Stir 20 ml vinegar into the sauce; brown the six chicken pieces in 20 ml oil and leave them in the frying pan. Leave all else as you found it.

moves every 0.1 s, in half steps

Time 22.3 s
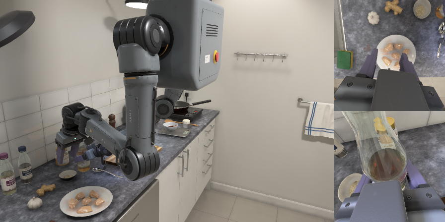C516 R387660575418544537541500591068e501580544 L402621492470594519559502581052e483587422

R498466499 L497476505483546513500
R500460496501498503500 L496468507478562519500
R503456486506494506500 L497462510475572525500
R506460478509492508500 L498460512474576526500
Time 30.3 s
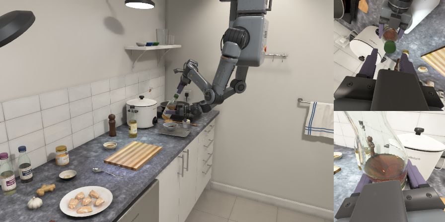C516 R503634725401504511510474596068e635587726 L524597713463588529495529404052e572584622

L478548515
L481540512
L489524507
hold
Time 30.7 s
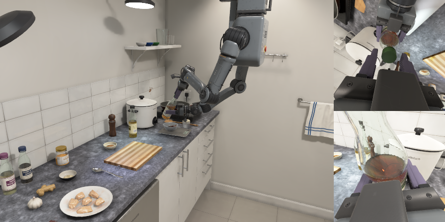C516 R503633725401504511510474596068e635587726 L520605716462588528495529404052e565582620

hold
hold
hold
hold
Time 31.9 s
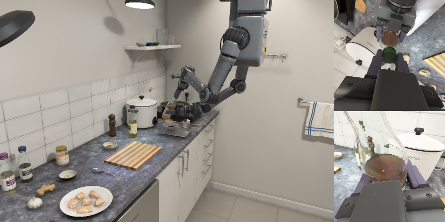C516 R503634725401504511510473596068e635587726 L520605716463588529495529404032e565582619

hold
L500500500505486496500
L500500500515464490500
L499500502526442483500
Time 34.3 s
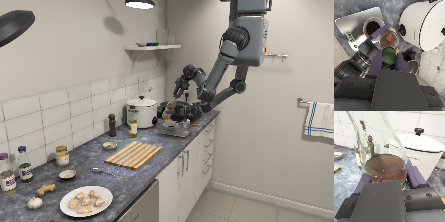C516 R503633725401503512510473596068e635587726 L521605715463588528434453559031e560580625

L497498501539410472500e499500502
L500498500538410473500e498500495
L500498500538410473500e498498495
L498498499541410473500e502500497
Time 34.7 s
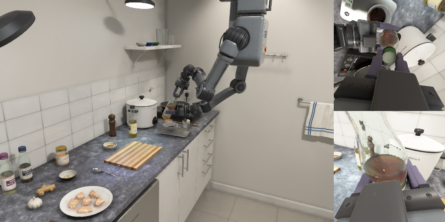C516 R503633725401503512510473596068e635587726 L521605715463589528407465489031e560579625

L500498500539410472500e498500499
L501498498529430477500
L501496498513466489500
hold
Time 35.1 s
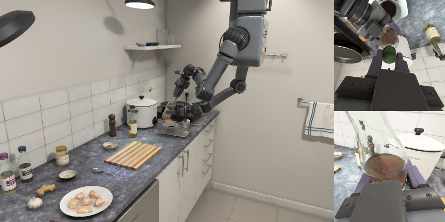C516 R503633725401504512510473596068e635587726 L521604715463588529421486440031e559579626

L501498498500500500500
hold
hold
hold
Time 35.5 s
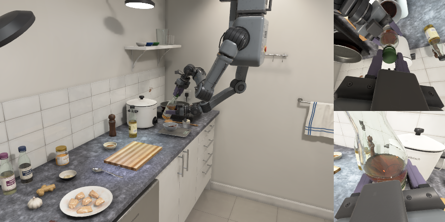C516 R503633725401503512510473596068e635587726 L521604715462588529421486440031e558579625

L508480493e464486482
R498500503499500497500 L511464481e441476467
R501510514509496489500 L484478459495502497500e473492459
R507520529519492479500 L462506442491506495500e518516460
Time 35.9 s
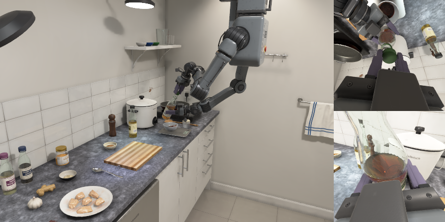C516 R503635726401507511508471595068e635587728 L521599710463589527421486441031e551576619

R511530545527488469500 L449528437491506495500e545526470
R512536553531486465500 L438538435491506495500
R514538556534486464500 L434540438490506494500
R514538556533486461500 L437542437489506496500
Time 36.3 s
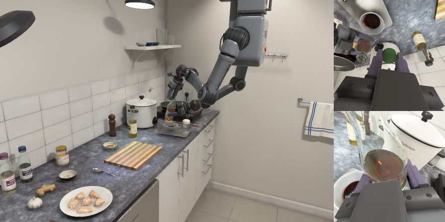C516 R505642736404527506492453588068e638584742 L510606698468592524418486445031e563582616

R512536555533486461500 L435540436490506497500
R514534556532486463500 L440540436490506497500
R514534552533488466500 L450534446490504497500
R512532548534490469500 L461524460492502498500
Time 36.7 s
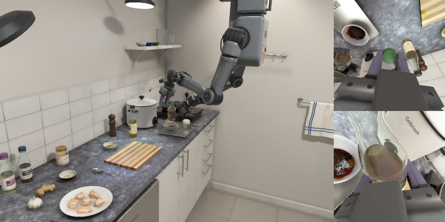C516 R509651749417555508464437569068e635580753 L496616682473595517414485451031e570584619

R510530540534494476500 L477512480
R507526532535496483500 L492504493500500500500
R505520519534498489500 L500500500
R502514513533500494500
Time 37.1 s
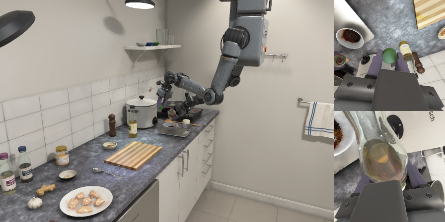C516 R511658756425563521452427549068e630579754 L493617680474595516414484451031e571584620

R500508509530500496500
R501504510524500498500
R501502510522500498500
R501500510522500498500
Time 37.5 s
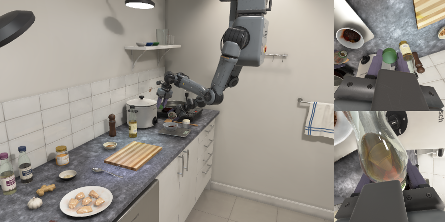C516 R511660759427560533450420533068e627580751 L493617680474595516414484451031e570584620

R499498506519500499500
R500498504517500498500
R500498504
R501498503504502500500
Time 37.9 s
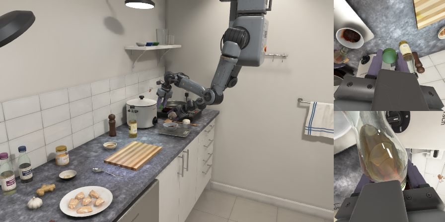C516 R511660760428556540449417524068e624580749 L493617680474595516414484451031e570584620

hold
hold
hold
hold
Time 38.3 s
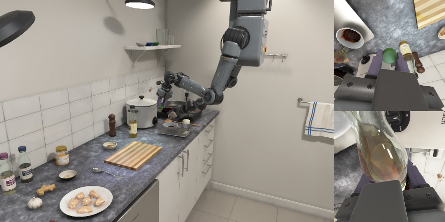C516 R511660760428556541449417523068e624580748 L493617680474595516414484451031e570584620

R500498500500498500500
hold
hold
R498496499
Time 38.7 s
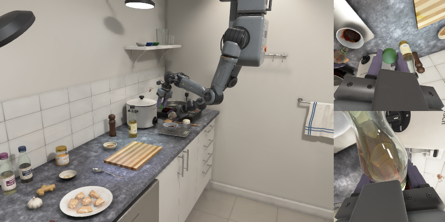C516 R511660760427556540449417523068e624580749 L493617680474595516414484451031e570584620

hold
hold
hold
hold
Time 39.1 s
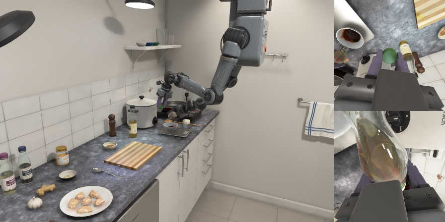C516 R511660760427556540449417523068e624580749 L493617680474595516414484451031e570584620

hold
hold
hold
hold
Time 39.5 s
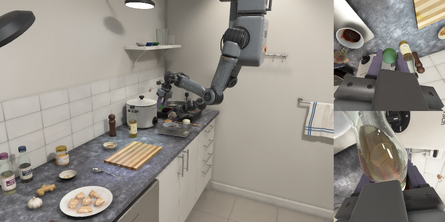C516 R511660760427556540449417523068e624580749 L493617680474595516414484451031e570584620

hold
hold
hold
hold
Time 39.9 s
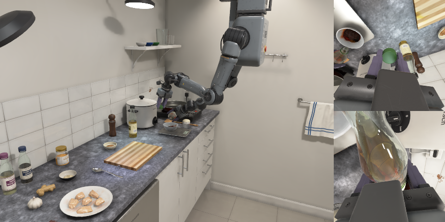C516 R511660760427556540449417523068e624580749 L493617680474595516414484451031e570584620

hold
hold
hold
hold
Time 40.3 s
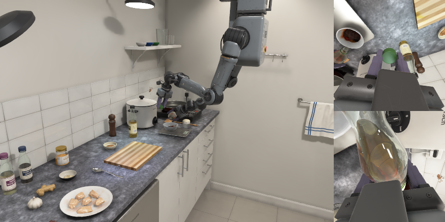C516 R511660760427556540449417523068e624580749 L493617680474595516414484451031e570584620

hold
hold
hold
hold
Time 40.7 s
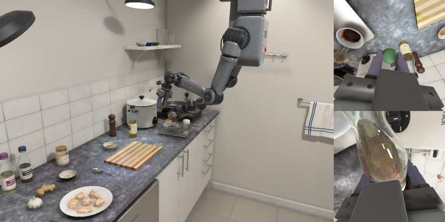C516 R511660760427556540449417523068e624580749 L493617680474595516414484451031e570584620

R500496500502500501500
R502496501504502500500
hold
hold
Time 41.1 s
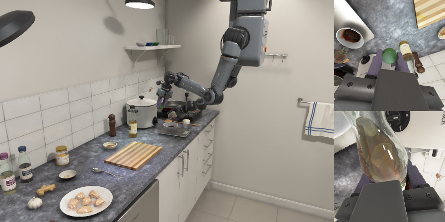C516 R511660760428555542449417522068e623580748 L493617680474595516414484451031e570584620

hold
hold
hold
R499494502
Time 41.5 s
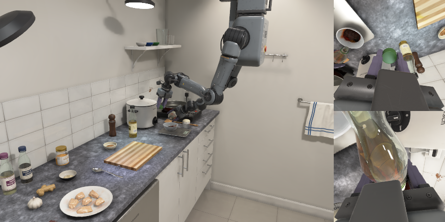C516 R511660760428555542449417522068e623580748 L493617680474595516414484451031e570584620

R499492502503500499500
hold
hold
hold
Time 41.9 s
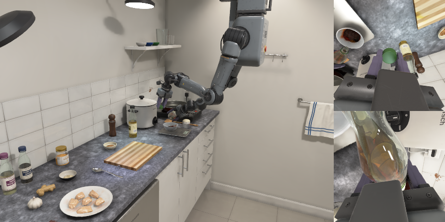C516 R511659760428555542449417521068e623580748 L493617680474595516414484451031e570584620

hold
hold
hold
R500496500502500501500
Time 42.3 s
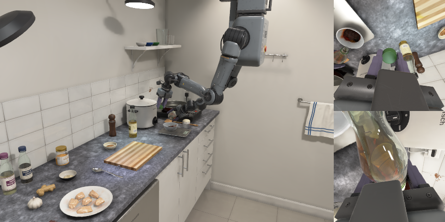C516 R511659760428555542449417521068e623580748 L493617680474595516414484451031e570584620

hold
R498496499502500501500
R499496502
hold
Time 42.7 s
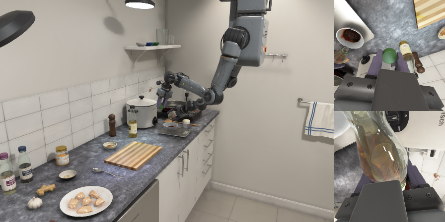C516 R511659760428554543449416520068e623580748 L493617680474595516414484451031e570584620

hold
hold
hold
hold
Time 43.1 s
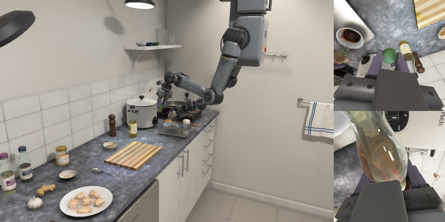C516 R511659760428554543449416520068e623580748 L493617680474595516414484451031e570584620

R500496500503500499500
hold
hold
hold
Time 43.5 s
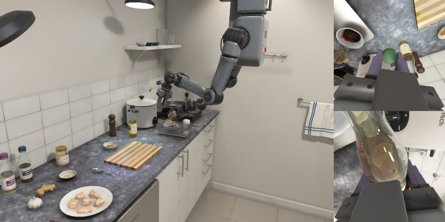C516 R511658760428554544449416519068e623580748 L493617680474595516414484451031e570584620

hold
hold
R499494502
R499492502503500499500
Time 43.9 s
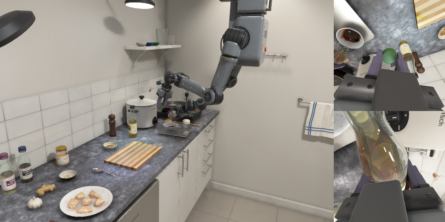C516 R511658760428554544449416519068e623580748 L493617680474595516414484451031e570584620

hold
hold
hold
hold
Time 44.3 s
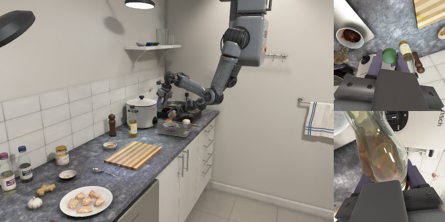C516 R511658760428554544448416518068e623580748 L493617680474595516414484451031e570584620

hold
hold
R502496501
R502496501502500501500
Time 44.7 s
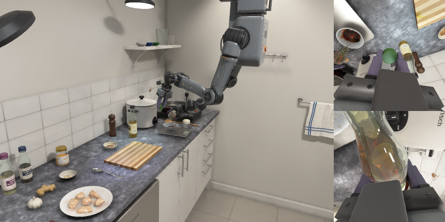C516 R511658760428554544448416518068e623580748 L493617680474595516414484451031e570584620

hold
hold
hold
hold
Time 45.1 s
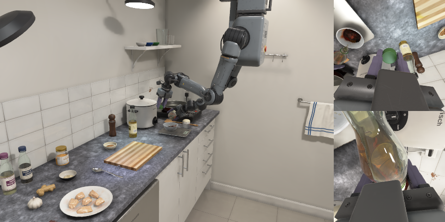C516 R511658760428553545449416518068e623580748 L493617680474595516414484451031e570584620

hold
hold
hold
hold
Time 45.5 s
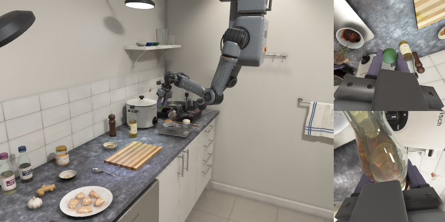C516 R511658760428553545449416518068e623580748 L493617680474595516414484451031e570584620

hold
R500496500
R498494499503502499500
hold
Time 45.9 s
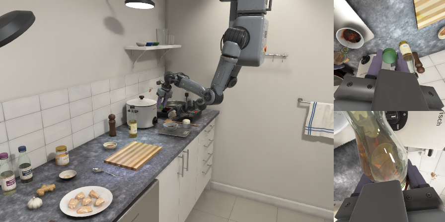C516 R511657760428553545449416517068e623580748 L493617680474595516414484451031e570584620

R498496499500500500500
hold
hold
hold
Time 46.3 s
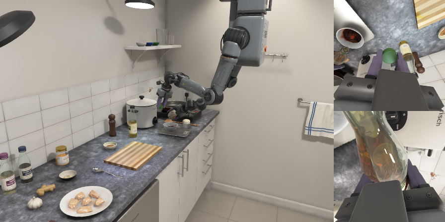C516 R511657760429553545448416517068e623580748 L493617680474595516414484451031e570584620

hold
hold
hold
hold
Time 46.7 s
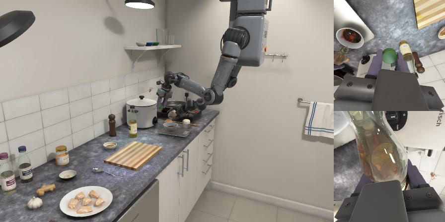C516 R511657760429553545448416517068e623580748 L493617680474595516414484451031e570584620

hold
hold
hold
hold
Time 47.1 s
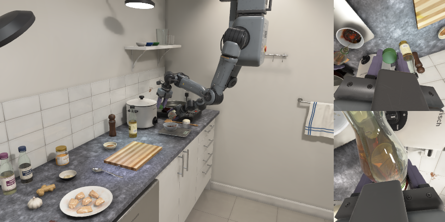C516 R511657760429553545448416517068e623580748 L493617680474595516414484451031e570584620

hold
R499498502502500501500
hold
hold
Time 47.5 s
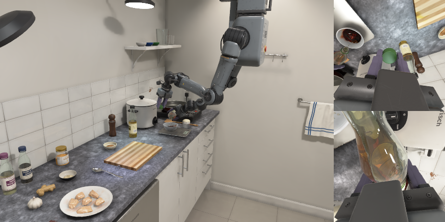C516 R511657760428553546449416517068e623580747 L493617680474595516414484451031e570584620

hold
hold
hold
hold
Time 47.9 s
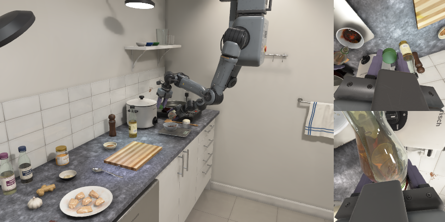C516 R511657760428553546449416517068e623580747 L493617680474595516414484451031e570584620

R501510498488498500500
R500522496478498502500
R501516498486500501500
hold
